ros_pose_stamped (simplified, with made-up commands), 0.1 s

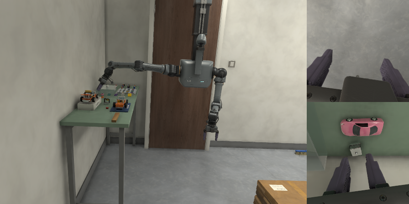R 96 -990 906, 17 -47 -87, 94 33 0, 31. L 451 107 583, 0 0 -100, 0 -100 0, 94. Base. Camera 2148 -375 1325, -97 -2 -25, -3 100 5
right_pose: {position: {x: 0.0960, y: -0.9899, z: 0.9065}, orientation: {x: 0.557, y: 0.789, z: -0.149, w: 0.212}}
right_gripper: {position: 0.0313}
left_pose: {position: {x: 0.4509, y: 0.1075, z: 0.5828}, orientation: {x: 1.000, y: 0.000, z: 0.000, w: 0.000}}
left_gripper: {position: 0.0940}
base: {forward: 0.0000, left: 0.0000, turn_left: 0.000}

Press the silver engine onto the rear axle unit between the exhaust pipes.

right_pose: {position: {x: 0.0979, y: -0.9979, z: 0.8895}, orientation: {x: 0.561, y: 0.786, z: -0.150, w: 0.211}}
left_pose: {position: {x: 0.4502, y: 0.1074, z: 0.5825}, orientation: {x: 1.000, y: 0.000, z: 0.000, w: 0.000}}
